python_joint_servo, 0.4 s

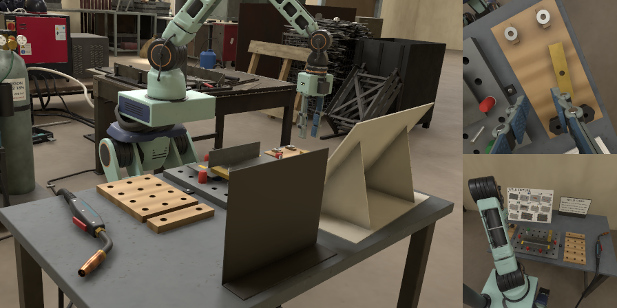R joints -31 31 -1 101 1 49 40, 462 247 114, 0 0 -100, 19 98 0, 38. Torso joints 313. Base. Camera 1360 -931 488, -69 65 -31, 67 74 7
arm.servo_j([-0.533, 0.537, -0.017, 1.755, 0.012, 0.854, 0.704])
arm.gripper.move(0.038)
torso.move(0.313)
base.move(0.000, 0.000, 0.000)

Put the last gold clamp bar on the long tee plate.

arm.servo_j([-0.617, 0.668, -0.011, 1.689, 0.011, 0.788, 0.812])
